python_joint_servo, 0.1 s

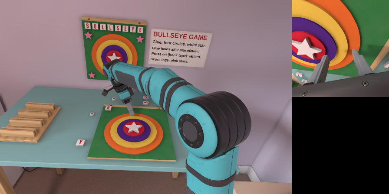R joints -45 11 94 -16 91 104, 558 411 71, 2 -38 -92, 84 51 -19, 52. Camera -145 188 600, 84 18 -52, 25 -96 8
arm.servo_j([-0.789, 0.186, 1.640, -0.285, 1.584, 1.817])
arm.gripper.move(0.052)

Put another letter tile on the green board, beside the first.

arm.servo_j([-0.691, 0.058, 1.786, -0.217, 1.521, 1.552])
